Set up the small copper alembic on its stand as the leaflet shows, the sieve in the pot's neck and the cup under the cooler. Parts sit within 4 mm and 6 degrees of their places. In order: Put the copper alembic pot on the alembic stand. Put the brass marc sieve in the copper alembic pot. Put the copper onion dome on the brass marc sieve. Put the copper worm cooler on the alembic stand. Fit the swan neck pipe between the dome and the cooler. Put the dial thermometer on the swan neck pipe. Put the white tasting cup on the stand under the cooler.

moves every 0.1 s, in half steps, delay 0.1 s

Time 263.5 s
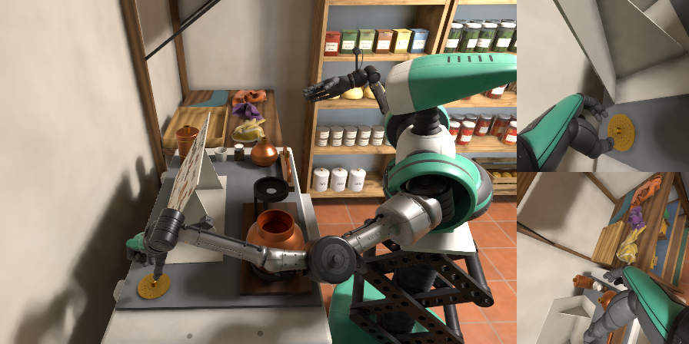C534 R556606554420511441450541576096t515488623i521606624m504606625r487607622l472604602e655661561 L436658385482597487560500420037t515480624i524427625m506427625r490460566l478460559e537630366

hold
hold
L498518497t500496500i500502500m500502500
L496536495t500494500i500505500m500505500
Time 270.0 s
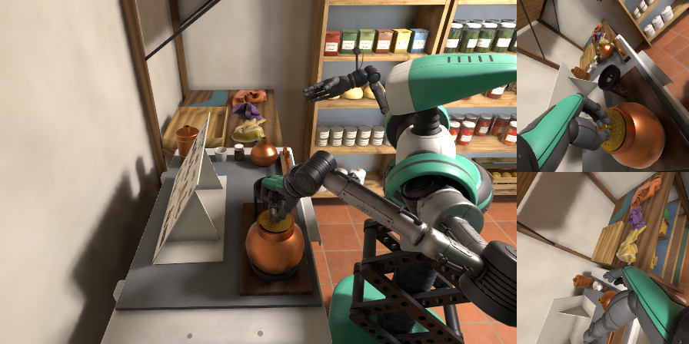C534 R556606554420511441450541576096t515488623i521606624m504606625r487607622l472604602e655661561 L513626399474596497523503403005t514464624i523444625m506443625r490457556l478458551e594600330

hold
L500504500500502497500
L499506498502502496500
L497508500504500492500
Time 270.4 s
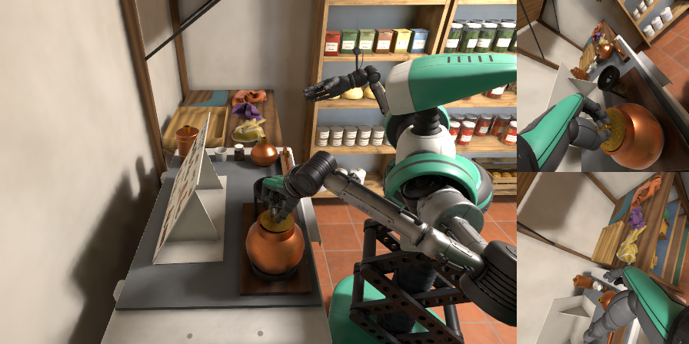C534 R556606554420511441450541576096t515488623i521606624m504606625r487607622l472604602e655661561 L513627399475597497523503403005t514464624i523444625m506443625r490457556l478458551e594599330

L496508498505500489500t502485494
L496510498503500488500
L494510499503500488500
L496510498
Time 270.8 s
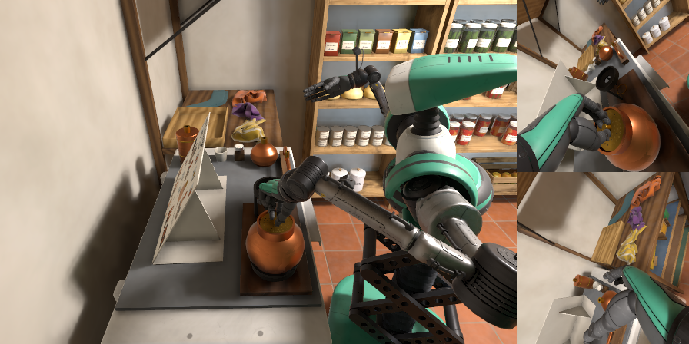C534 R556606554420511441450541576096t515488623i521606624m504606625r487607622l472604602e655661561 L512629399482598500523504403005t514464624i523444625m506443625r490457556l478458551e591601330

L499512498500500497500
L500510500
L501510502
L500508500
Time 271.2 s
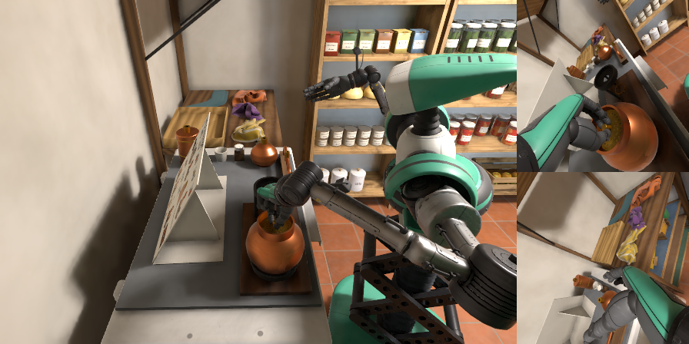C534 R556606554420511441450541576096t515488623i521606624m504606625r487607622l472604602e655661561 L512631399485599500523504403005t514464624i523444625m506443625r490457556l478458551e590601330

L500508500
L500506500t503485495m499509496
L500504500
hold
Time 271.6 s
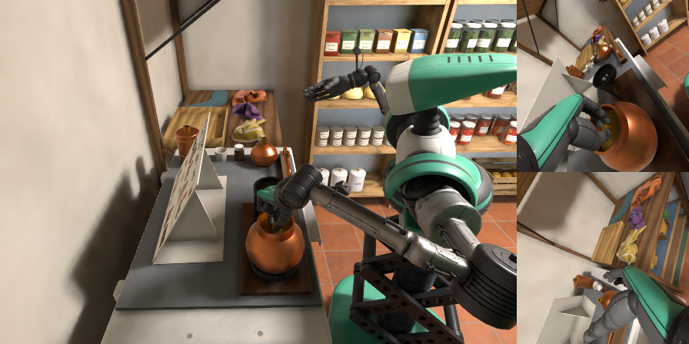C534 R556606554420511441450541576096t515488623i521606624m504606625r487607622l472604602e655661561 L512633399484599500523504403005t514464624i523444625m506444625r490457556l478458551e591601330

hold
Lt502491497i499505498m500505498
L500496500t500498500i500501500m500501500
L502480499t500501500i500499500m500499500
L502462499t500501500i500498500m500498500
L500448493501506504500t500502500i500498500m500498500
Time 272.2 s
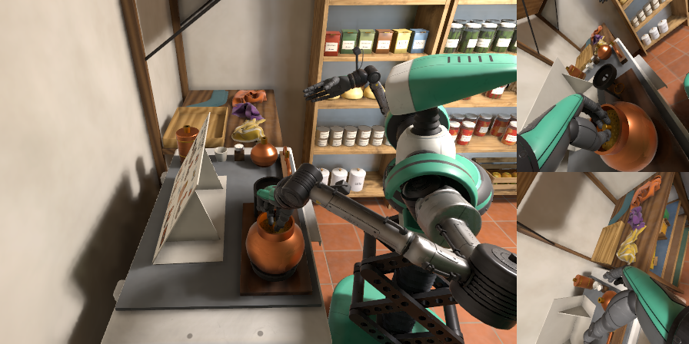C534 R556606554420511441450541576096t515488623i521606624m504606625r487607622l472604602e655661561 L512632399484599500523504403007t514465624i524443625m506443625r490457556l478458551e590601330

L499442486500514510500t500502500i500497500m500497500
L498452480498522514500t500506500i500494500m500494500r500502502l500501502
L497466475496526518500t501504500i500494500m500494500r500501504l501503503
L495478472497528520500t501503500r500503504l501502505
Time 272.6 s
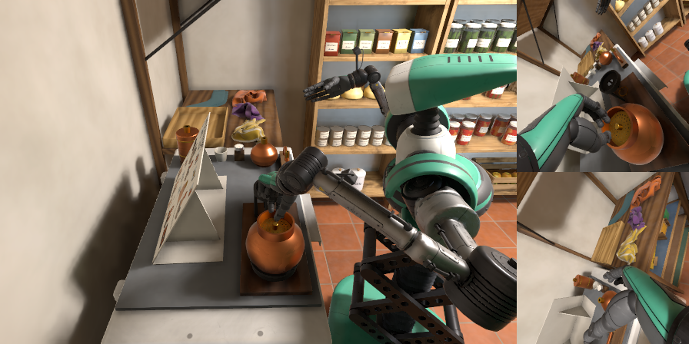C534 R556606554420511441449541576096t515488623i521606624m504606625r487607622l472604602e655661561 L512621396478598502514505401014t514468624i524439625m506439625r490457556l478459551e589603330

L495484472498530521500r500501506
L495488472497530520500t500501500r500501503l500500502
L496490474496526518500r500500502l500500502
L498492480498520514500m501500500r500500502
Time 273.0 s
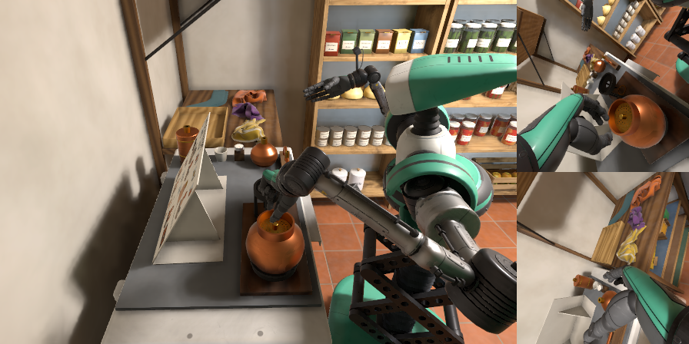C534 R556606554420511441449541576096t515488623i521606624m504606625r487607622l472604602e655661561 L510617390464593506492503400021t515471624i524435625m506435625r490460562l479461556e590604329

L498494487500512510500l500500502
L498496494499506506500r500500502
L499498498r500500502l501500502
L500500500
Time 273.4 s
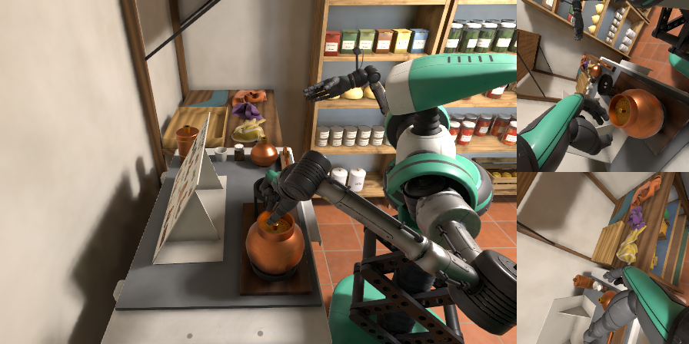C534 R556606554420511441450541576096t515488623i521606624m504606625r487607622l472604602e655661561 L509616387458590509482501402021t515472624i524435625m507435625r490460564l478461558e591604329

hold
B500500501
B500500508
B500500521
B500499537
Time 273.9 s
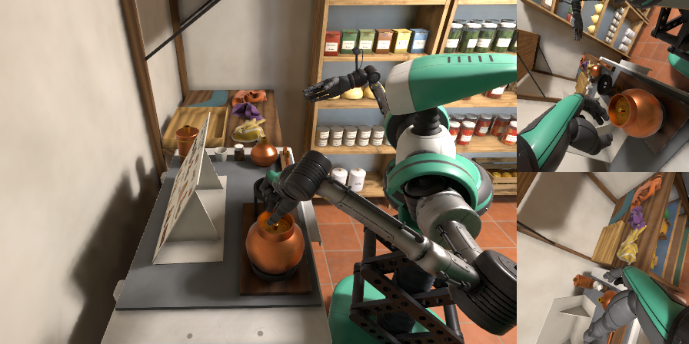C534 R555606553420511440449541576096t515488623i521606624m504606625r487607622l472604602e654661561 L510616386458590508482500402021t515472624i524435625m507435625r490460566l479461560e592604329

B500499551
B499498561
B499498569
B500498573
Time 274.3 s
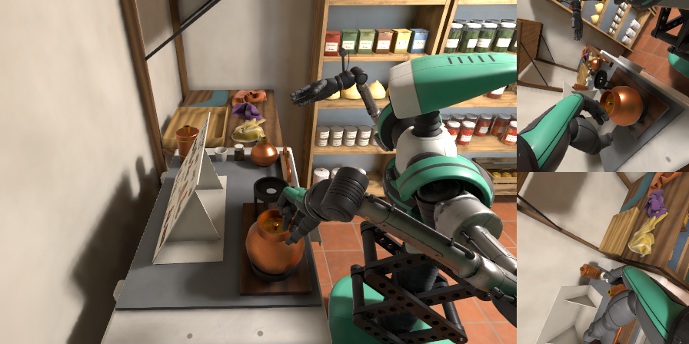C534 R541606542429511430439541568096t515488623i521606624m504606625r487607622l472604602e638661563 L519616370457590502496500400021t515472624i524435625m507435625r490460566l479461560e609604324

B500498574
B499498570
B500498563
B500499552
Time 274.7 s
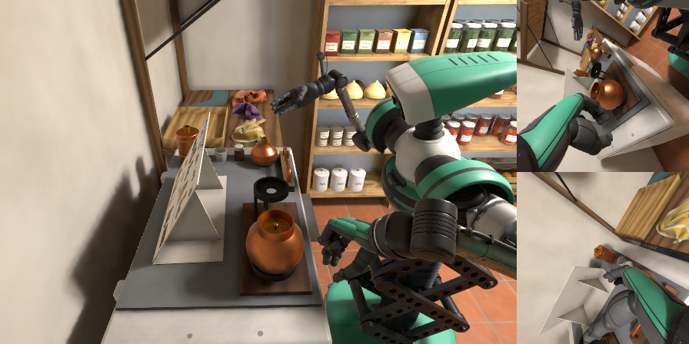C534 R524606521446511417426541554096t515488623i521606624m504606625r487607622l472604602e614661562 L539616348457590493517501401021t515472624i524435625m507435625r490460566l479461560e636604322

B500499538
B500500523
hold
hold
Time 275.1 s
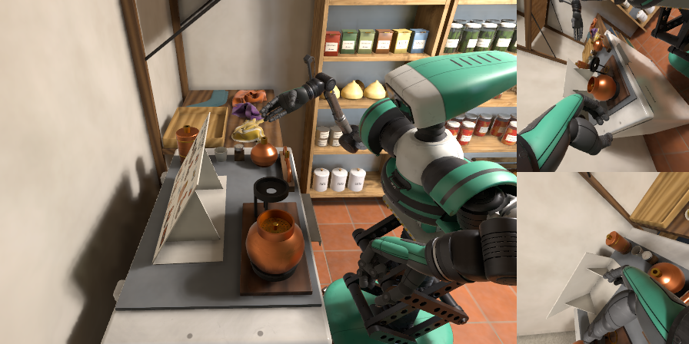C534 R517606507456511411420541545096t515488623i521606624m504606625r487607622l472604602e601661559 L551616338458590488529501404021t515472624i524435625m507435625r490460566l479461560e651604324

hold
hold
hold
Ri501500500r500495501
Rm501500500r500472499l501485506
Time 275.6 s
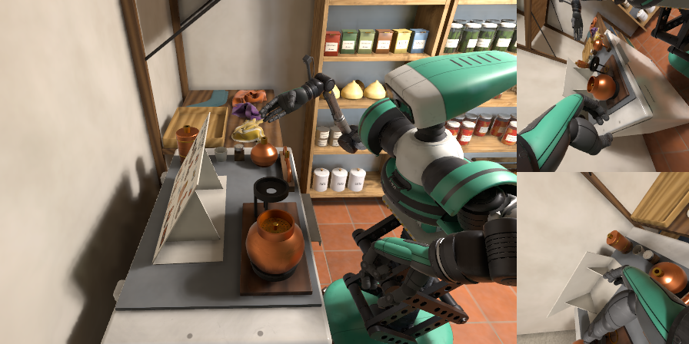C534 R516606507456511411420541544096t515488623i521606624m504606625r487607622l472604602e601661559 L552616338459590488529501404021t515472624i524435625m507435625r490460566l479461560e651604324

Ri502500500m502500500r501440477l505454502
Rr502441452l507437478
Rr505466447l506453454
Rr503492468l504481457
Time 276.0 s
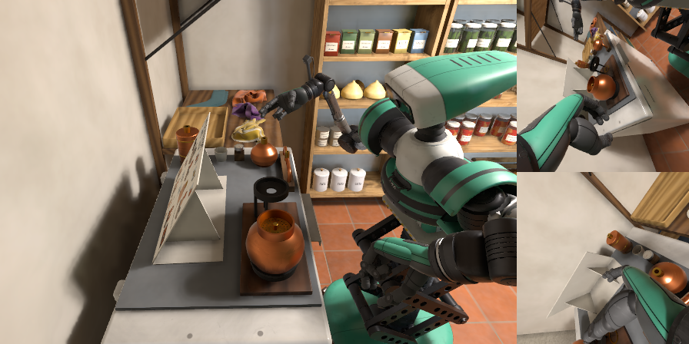C534 R516606507456511411420541544096t515488623i523605624m506606625r490542588l476546594e601661559 L552616338459590488529501404021t515472624i524435625m507435625r490460566l479461560e651604324

Rr500500492l500500479
Rr500500498l500501493
R498500501499502498500t500504501i501493501m500496500r499500498
R494500505493506497500t500510501i501487501m500490500l501500498
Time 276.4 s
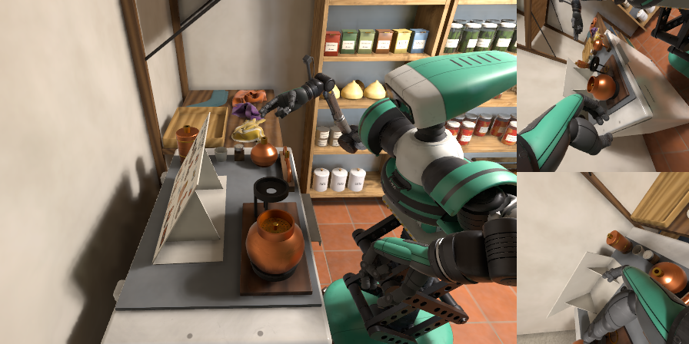C534 R516606507456511411420541544096t515488623i523605624m506606625r490540568l478539561e601661559 L552616338459590488529501404021t515472624i524435625m507435625r490460566l479461560e651604324

R487500507485510493500t500511501i500486501m500488500
R480500510480516490500t500513500i500488500m500488500
R475500513475520486500t500512500i500489500m500488500
R472500515472522485500t500511500i500496500m500488500
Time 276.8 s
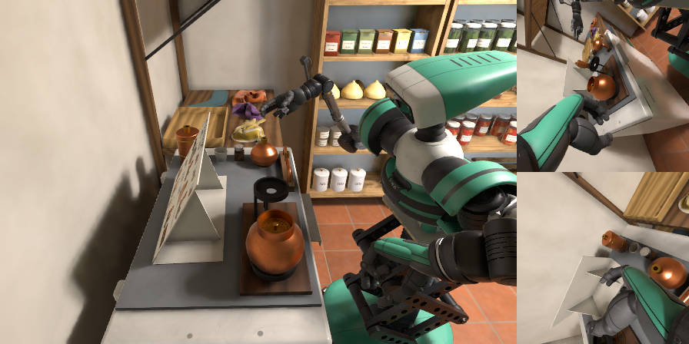C534 R513606509449504414427550546073t515502624i524588626m506592625r490540567l479539560e601661559 L552616338459590488529501404021t515472624i524435625m507435625r490460566l479461560e651604324

R472500515472522485500i500496500m501495500
R473500514471524484500t500502500i500499500m501500500
R475500513471524484500t500510499i500493499m500496499r500501498l500500499
R477500512472524485500t500501500i500499500m500499500r500500499l501500500
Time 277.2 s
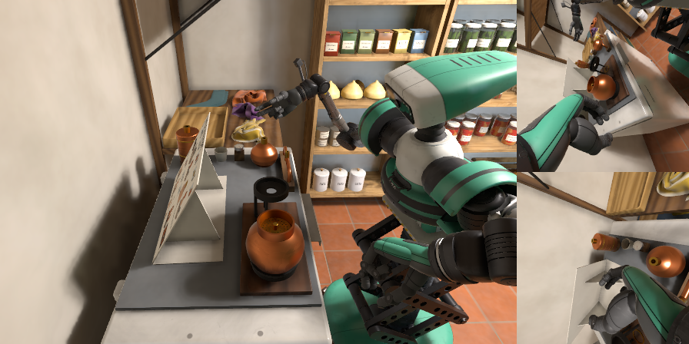C534 R506605513435493424441568545059t515510624i524583626m507585625r490540567l479539560e599658561 L552616338459590488529501404021t515472624i524435625m507435625r490460566l479461560e651604324

R478500511472522485500t500510500i500495500m500494500r500500498l500500499
R480502510471522484500t500496500i500502500m500500501r500500501l500500501
R484502509471524484500
R486500508472524485500i500503500m500502500r500500501l500500501
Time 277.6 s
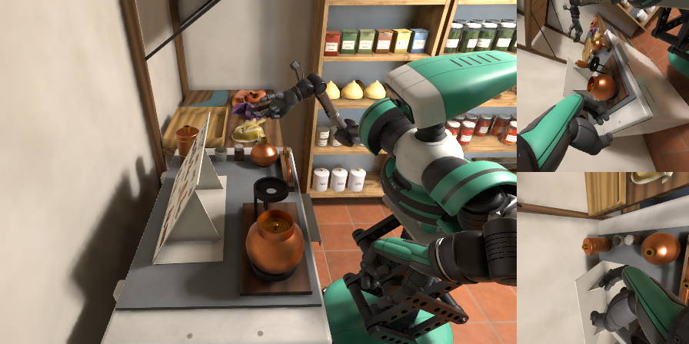C534 R501606515422487438457582537050t515515624i524580625m506581626r490540566l479539559e596655562 L552616338459590488529500404021t515472624i524435625m507435625r490460566l479461560e651604324

R489502505472522485500t500498500
R491502504471522484500
R494502505471524484500
R495502504472524485500
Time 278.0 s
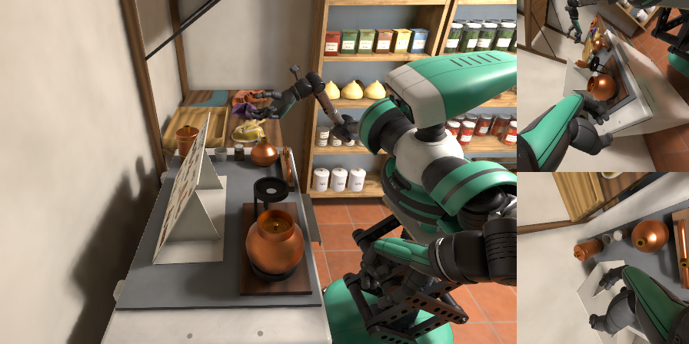C534 R498606517412486455472593525056t515511624i524582625m506583625r490540566l478539560e593651564 L552616338459590488529500404021t515472624i524435625m507435625r490460566l479461560e651604324

R497502502472524485500
R498502501471522484500
R500502500469522485500
R502504499471522487500
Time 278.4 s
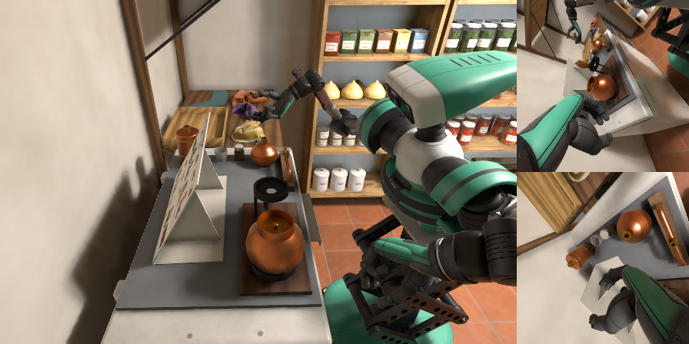C534 R498607518404488474486599508056t515512624i524582625m506583625r490540566l478539560e590645566 L552616338459590488529500404021t515472624i524435625m507435625r490460566l479461560e651604324

R503504500472522485500
R501504502471522484500
R502506503471524484500
R504508505472524485500
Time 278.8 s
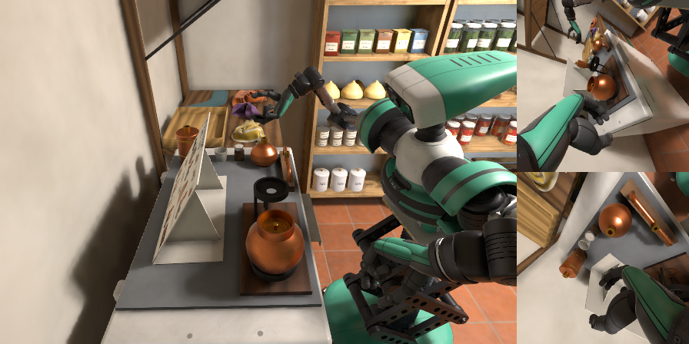C534 R498608519400496492497599488056t515512624i524582625m506583625r490540566l478539560e588639568 L552616338459590488529500404021t515472624i524435625m507435625r490460566l479461560e651604324

R505506504472522485500
R504506505471522484500
R504508505471522484500
R505510506472522485500
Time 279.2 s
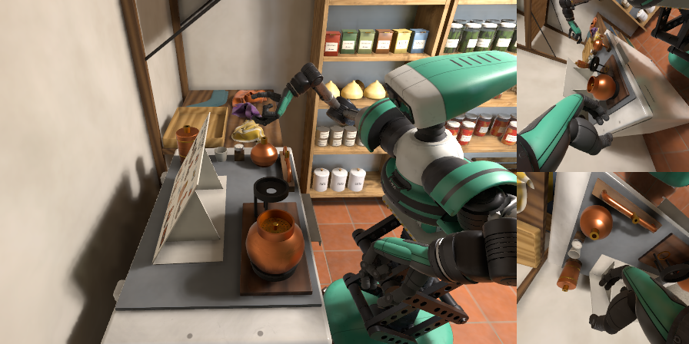C534 R498610521401507508504595468056t515512624i524582625m506583625r490540566l478539560e587633569 L552616338459590488529501404021t515472624i524435625m507435625r490460566l479461560e651604324

R506510508471522487500
R506510508471522487500e493496497
R506512508471522484500e494496499
R506512508471524484500
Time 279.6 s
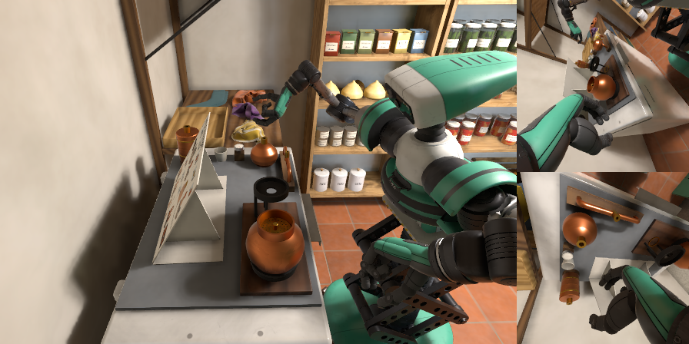C534 R500613522405521521507585448056t515512624i524582625m506583625r490540566l478539560e586630570 L552616338459590488529501404021t515472624i524435625m507435625r490460566l479461560e651604324

R506512508472524485500
R507510510472522485500
R507512510471522484500
R507512510471522484500
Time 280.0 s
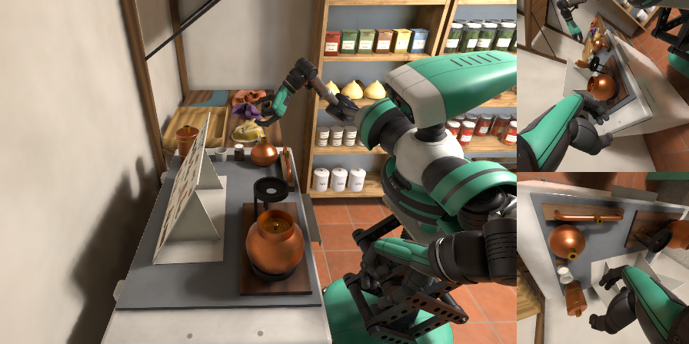C534 R501616525412537531506572431056t515512624i524582625m506583625r490540566l478539560e586629570 L552616338459590488529501404021t515472624i524435625m507435625r490460566l479461560e651604324

R506510508472522485500
R506508508471524487500
R509510509472524485500
R509512509472522485500
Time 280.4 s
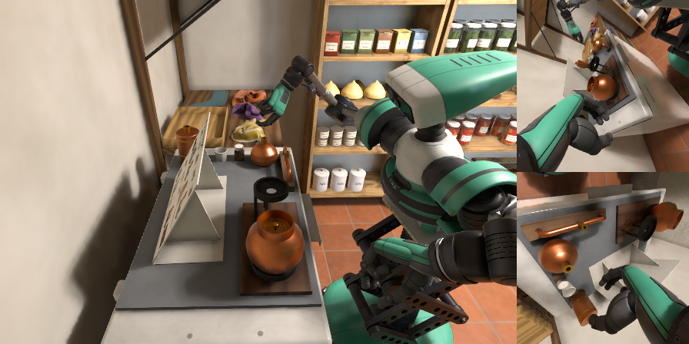C534 R503619527423553535500555416056t515512624i524582625m506583625r490540566l478539560e585630569 L552616338459590488529501404021t515472624i524435625m507435625r490460566l479461560e651604324

R509512509472522485500
R507510510471522484500
R507510510471522484500
R509510509472524485500
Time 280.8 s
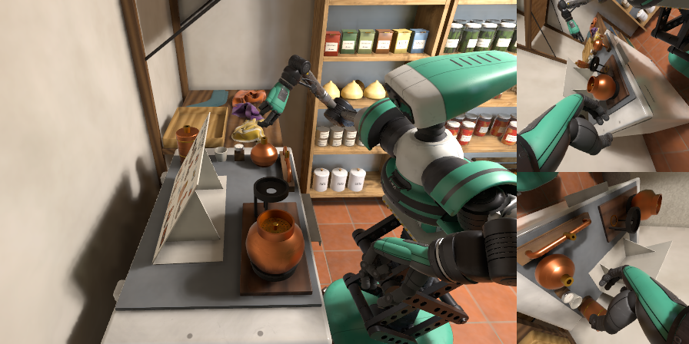C534 R505622528436569534491537407056t515512624i524582625m506583625r490540566l478539560e585634568 L552616338459590488529501404021t515472624i524435625m507435625r490460566l479461560e651604324

R509510509472524485500
R509510509472522485500
R509512509472522485500
R510514510471522484500
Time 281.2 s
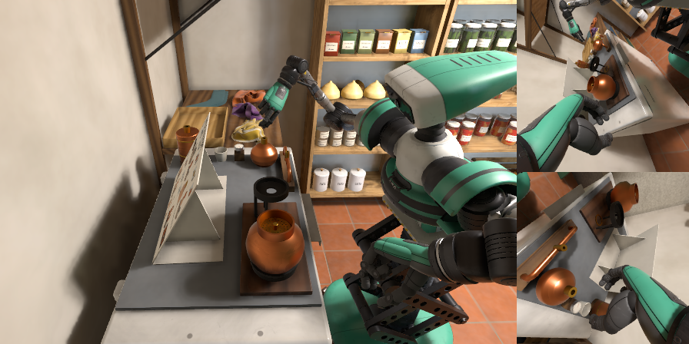C534 R508625530449582528478519404056t515512624i524582625m506583625r490540566l478539560e584638567 L552616338459590488529501404021t515472624i524435625m507435625r490460566l479461560e651604324

R508518511472522485500
R505532511473522487500
R501542509479518488500e519536492
R499544506487510492500e526522498
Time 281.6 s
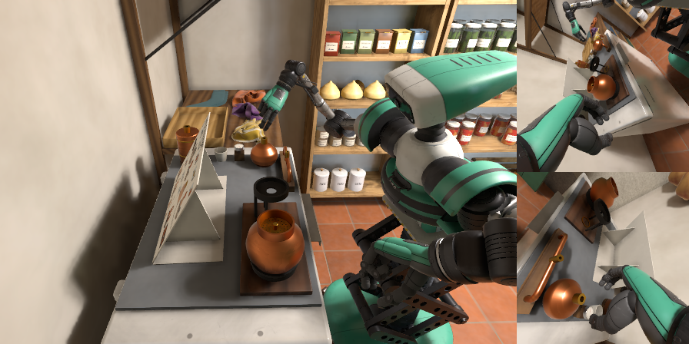C534 R509631532462591517464502407056t515512624i524582625m506583625r490540566l478539560e585645564 L552616338459590488529501404021t515472624i524435625m507435625r490460566l479461560e651604324

R498534504495504496500
R498518501
hold
hold
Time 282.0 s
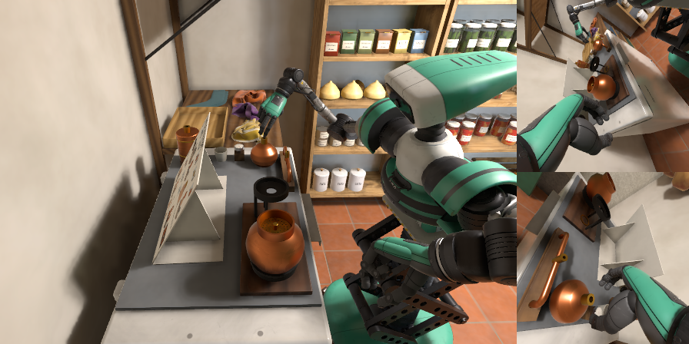C534 R509637532465593515461500408056t515512624i524582625m506583625r490540566l478539560e588649564 L552616338459590488529501404021t515472624i524435625m507435625r490460566l479461560e651604324

hold
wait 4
R499510498t500505500i500495500m500495500
R496524498t500506500
R494538499498500501500i500495500m500495500
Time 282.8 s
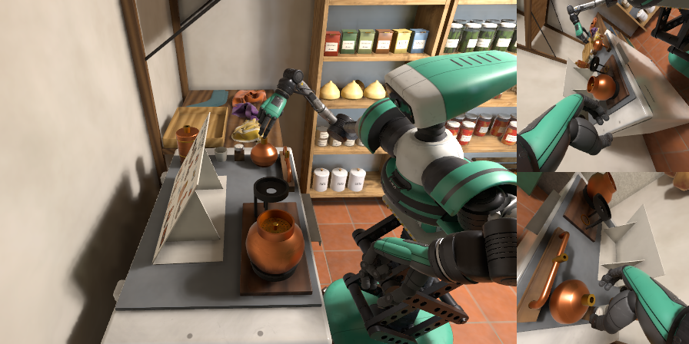C534 R509639532465593515461500408051t515514624i524580625m506580625r490540566l478539560e589650563 L552616338459590488529501404021t515472624i524435625m507435625r490460566l479461560e651604324

R494542499t500504500i500495500m500495500
R494536499t500504500i500495500m500495500
R496526501i500495500m500495500
R498514501t500503500i500495500m500495500
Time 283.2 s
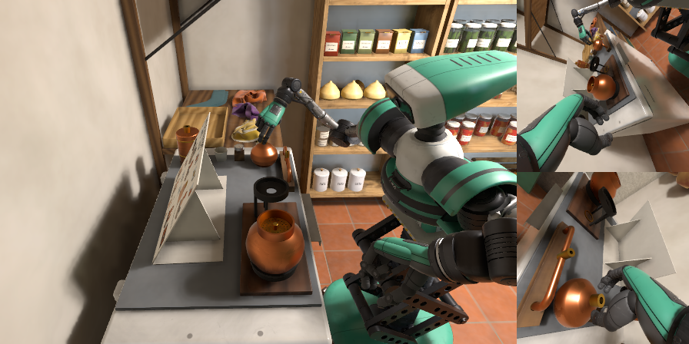C534 R508646532465592514461499408040t515519624i524574625m506574625r490540566l478539560e591655561 L552616338459590488529501404021t515472624i524435625m507435625r490460566l479461560e651604324

Rt500503500i500495500m500495500
Rt500504500i500495500m500495500
Rt500504500i500495500m500495500
Rt500504500i500495500m500495500
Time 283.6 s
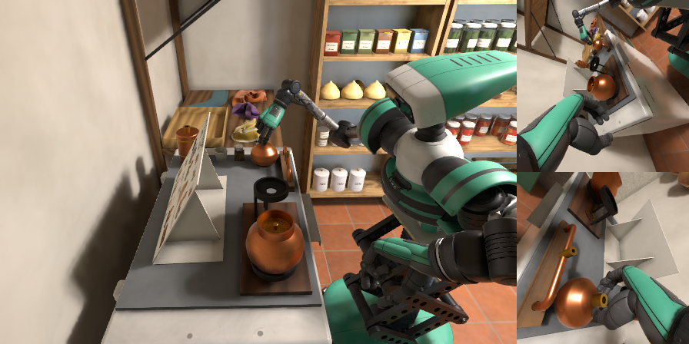C534 R508648532465592514461499408030t515523624i524567625m506568625r490540566l478539560e592656561 L552616338459590488529501404021t515472624i524435625m507435625r490460566l479461560e651604324

Rt500504500i500495500m500495500
Rt500504500i500495500m500495500
Rt500504500i500495500m500500499
Rt499500500i500499500m500498499
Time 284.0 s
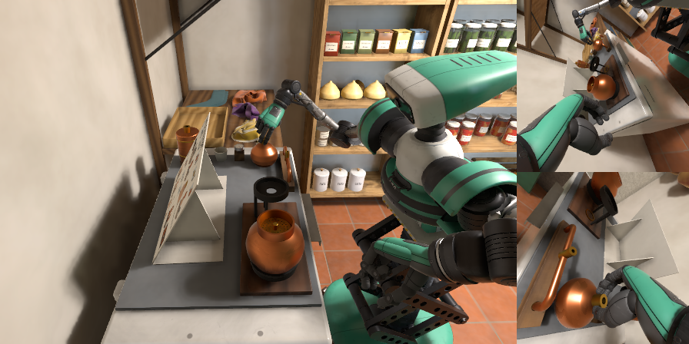C534 R508647532464592514461499408021t516527624i524562626m506564626r490540566l478539560e592656561 L552616338459590488529501404021t515472624i524435625m507435625r490460566l479461560e651604324

Rt500506498i499497498m500496498r500500499l501500499
Rt501511497i499495498m500493498r500500497l501500497
hold
Ri499495499r500500497l501500497
Rr500500497l501500497
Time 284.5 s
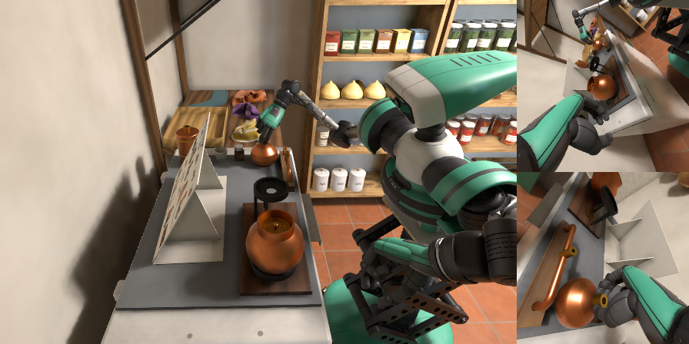C534 R508648532465592514461499408019t516528624i524561625m507563625r490540564l479539557e592656561 L552616338459590488529501404021t515472624i524435625m507435625r490460566l479461560e651604324

Rr500500497
Rr500500497l500500498
Rr500500497l500500498
hold
R500498500r500501497l500501498
R500482500500498500500
R502466496
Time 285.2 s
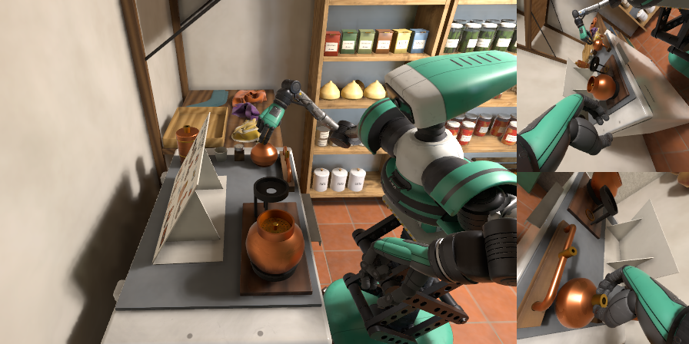C534 R508648532465592514461499408019t516528624i524561625m507563625r490540558l479540553e592656561 L552616338459590488529501404021t515472624i524435625m507435625r490460566l479461560e651604324

R504450475501494502500r500501499l500501499
R505442449501488502500t500510498
R509438427500484503500t500511497i499495498m499493497r500502499l500501499
R511440416498480501500t500513497i499494498e466442515
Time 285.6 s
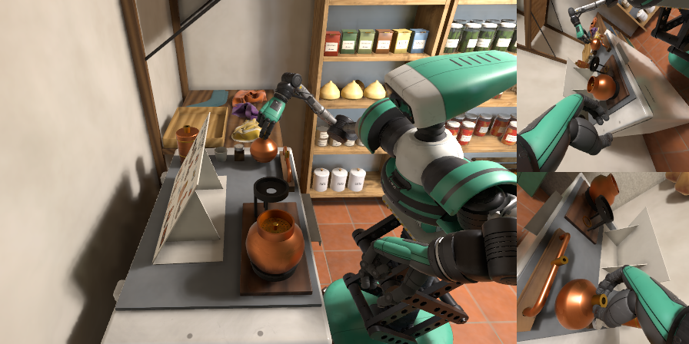C534 R508639527463592513466500406019t516528624i524561625m507563625r490541557l478541551e588649563 L552616338459590488529500404021t515472624i524435625m507435625r490460566l479461560e651604324

R509440410498478501500t500515496i499493498m499492497e465434513
R509442410498478501500i499494498e465428510
R510444411497480502500t500514496r499501500e459440498
R510450411497480502500e439470477
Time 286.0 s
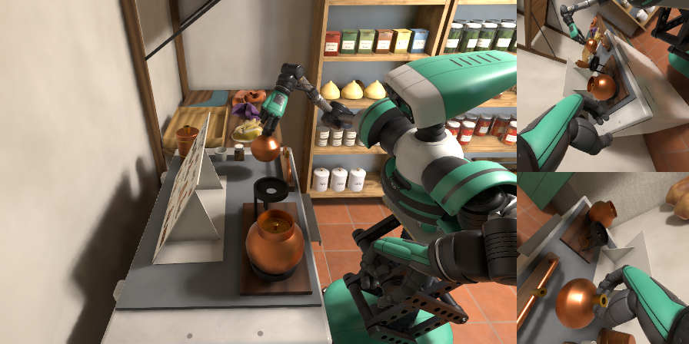C534 R510626508461592507481500402018t516529624i524560625m506563626r490542556l478542551e580635566 L552616338459590488529500404021t515472624i524435625m507435625r490460566l479461560e651604324

R506450407497478502500e414492453
R506454402497476502500
R505454400497476502500
R506456399498476504500
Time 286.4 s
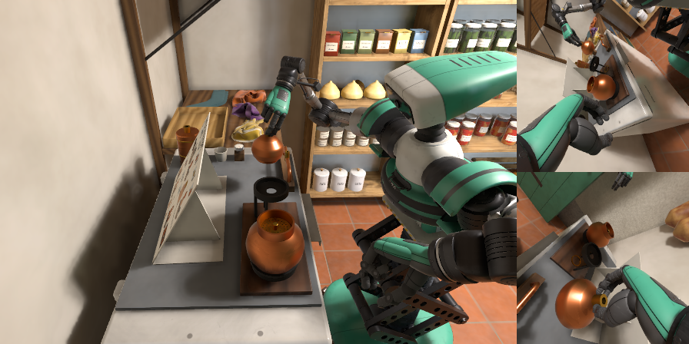C534 R511616488460592500496499400018t516529624i524560625m506563626r490543556l478542551e564630558 L552616338459590488529500404021t515472624i524435625m507435625r490460566l479461560e651604324

R506458399500478503500
R508462398500478503500
R506464399498476504500
R506466399497476502500
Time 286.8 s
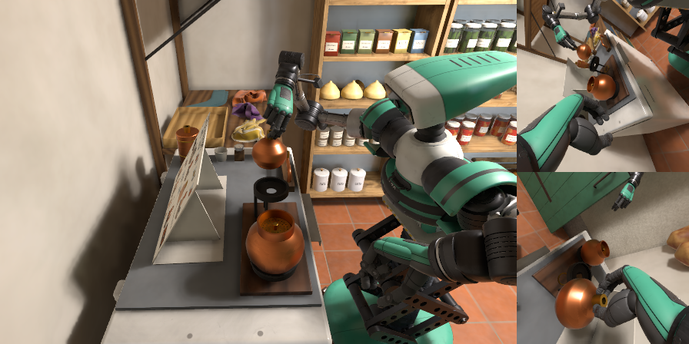C534 R513608466459591494513499401018t516529624i524560625m506563626r490543556l478542551e548626542 L552616338459590488529500404021t515472624i524435625m507435625r490460566l479461560e651604324

R505468398497476502500
R507472397498476504500
R506474395500476503500
R506478395500476503500
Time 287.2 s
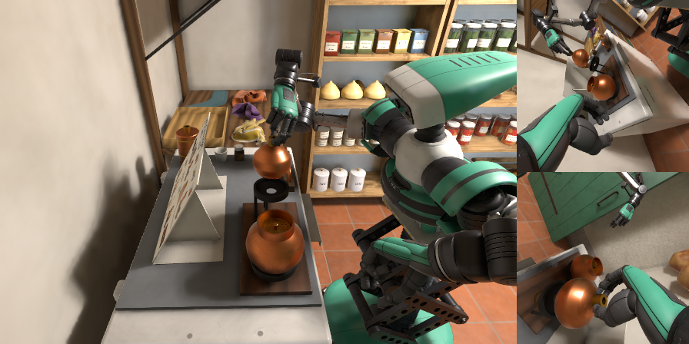C534 R514602444459590486530499405018t516529624i524560625m506563626r490543556l478542551e539620525 L552616338459590488529500404021t515472624i524435625m507435625r490460566l479461560e651604324

R506482395497476502500t499514496
R503484394497476502500
R503486394498476504500
R502490397498476504500e502466424
